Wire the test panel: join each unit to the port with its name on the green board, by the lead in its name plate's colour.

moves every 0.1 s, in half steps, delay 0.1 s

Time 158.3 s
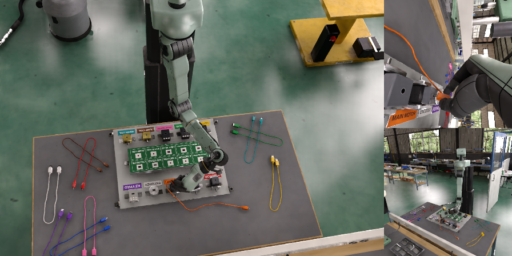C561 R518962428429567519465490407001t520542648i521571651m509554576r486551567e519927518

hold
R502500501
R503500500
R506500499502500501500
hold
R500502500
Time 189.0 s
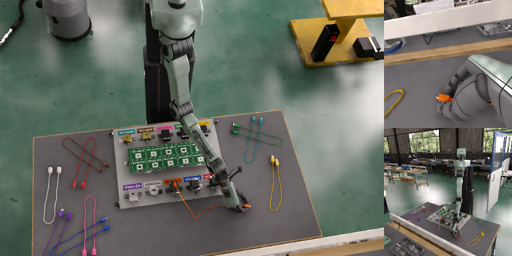C561 R607984410569572493490500401012t520534649i521578650m508553590r487549580e521927515

Rt499501500
Rt499505500i500497500
Rt499506500i500496500
Rt499506500
Rt499506499i501496500
Rt498506499i500496500
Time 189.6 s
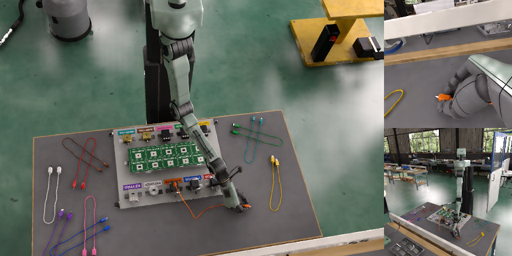C561 R607984410569572493490500401006t521539649i521574650m507553590r487549580e521927515

Ri500496500
Rt499500500i500499500
Rt499506498i501494498m500500498r500500498
Rt500511496i502489496m501500496r500500496
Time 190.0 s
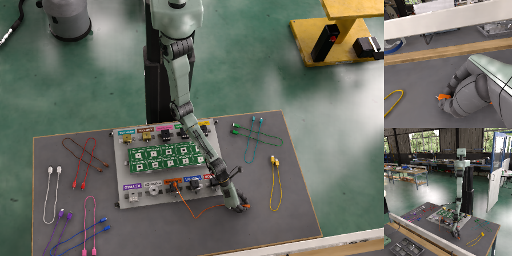C561 R607984410569572493490500401002t521542649i521572650m507553589r487549580e521927515

Rt500515495i502486495
Rt500512496i502490496m500500496r500500496
Rt499507498i501494498m500500496r500500497
Rt499506499i501495499m500500496r500500497
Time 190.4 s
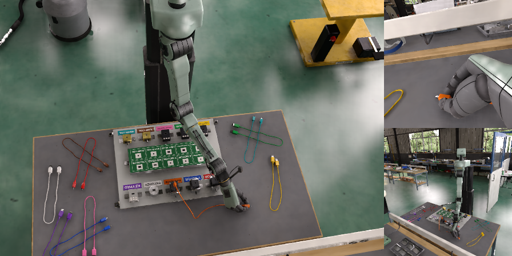C561 R607984410569572493490500401000t521543648i522571649m508553584r487549575e521927515

Rt499505499m500500496r500500497
Rm500500496r500501497
R500498500t499508497i501491497r500501497
R500492500t499505498i501494498m500500497r500501497
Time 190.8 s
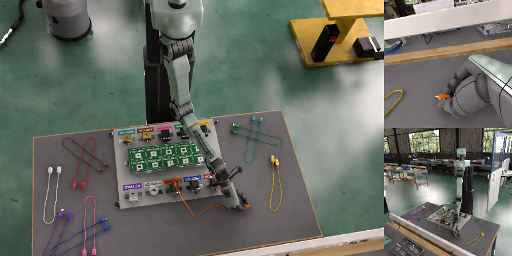C561 R607984410569572493490500401001t521543649i522571650m508553579r487549571e521927515

R500472500m500501497r500501498
R500446500m500501498r499502499
R500420500t501506499
R500396500t501507498
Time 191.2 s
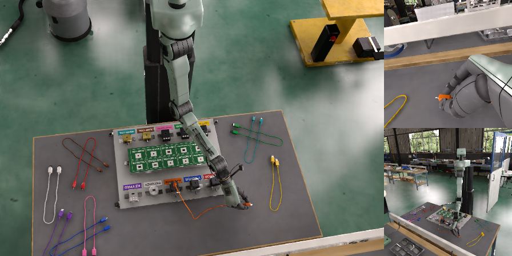C561 R607975410569572493489500401001t520542648i522571650m508554576r486551569e520927516

R500386500t501509498i500493498r500500499
R500388500t501510497i501491497
R501406498t502511497i502489497
R501434498t502512496i502487496
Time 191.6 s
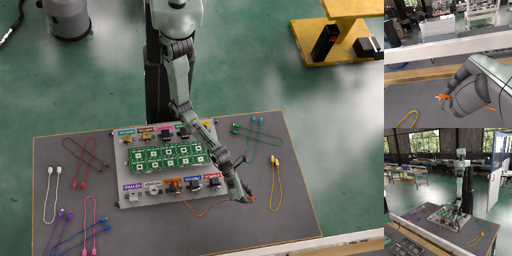C561 R607951410569572492489500401001t520543648i521571650m508554576r486551568e520927516

R503464500t502514495i502486495m500500499
Rt501512496i501489496
R500498500t501506498i501493498
Rt501505499i501495499
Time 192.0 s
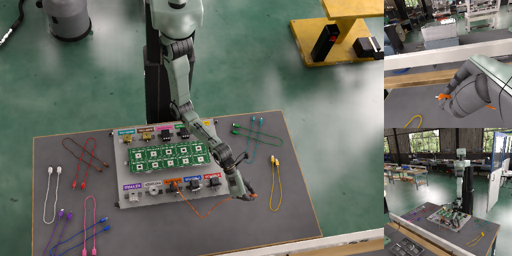C561 R607944410569572493489500401000t520543648i521571650m508554576r486551568e521927514

Rm500500501
B499500499
B494500495
B485500487
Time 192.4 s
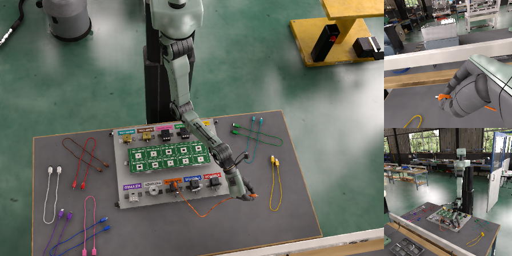C561 R607944410569572493489500401001t521543648i522572650m508554576r486551568e521927514

B476500480
B468501473
R497496505 B461501467
R497498501 B454502463
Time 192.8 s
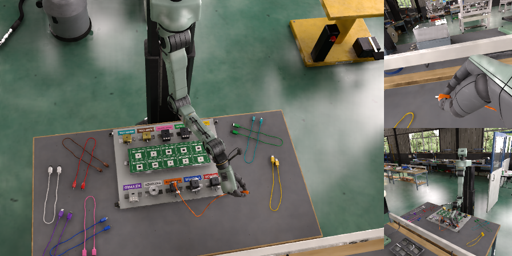C561 R595944415568572488482500402001t521543648i522572650m508554576r486551568e518927523

B449502458
B445502455
B443502454
B441503451
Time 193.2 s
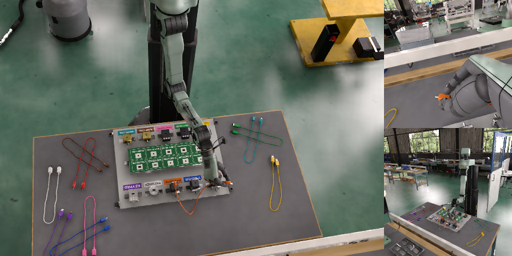C561 R574944428566572479470500405001t521543648i522572650m508554576r486551568e512927544

R500500500 B440503450
B441503453
B444503455
B447502457
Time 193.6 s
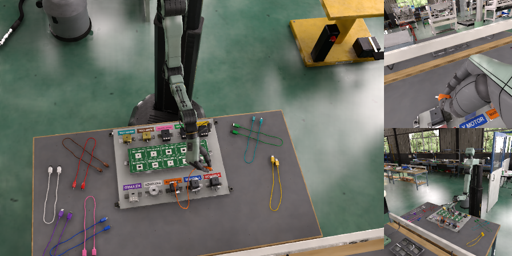C561 R552944446562572469455500411001t521543648i522572650m508554576r486551568e509927570

B452502462
B458502465
B464501471
R500502498 B472501479
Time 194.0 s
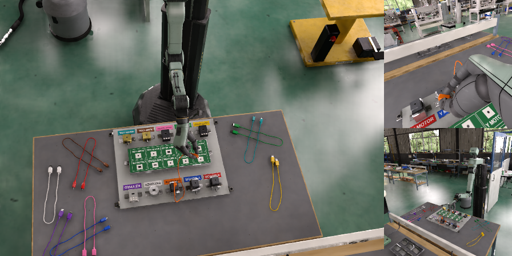C561 R538944462558572462445500417001t521543648i522572650m508554576r486551568e509927591

R502502498t502505499 B480501484
R502502496r500500501 B489501490
hold
hold
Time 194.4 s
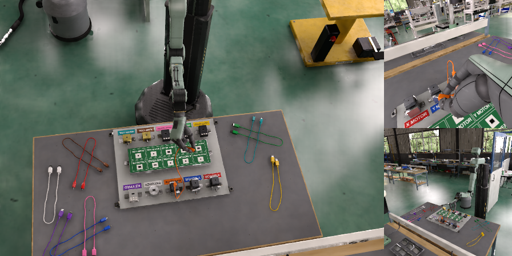C561 R534944468557572459442500419001t521542649i522571650m508554576r486551568e511927601

hold
hold
hold
hold
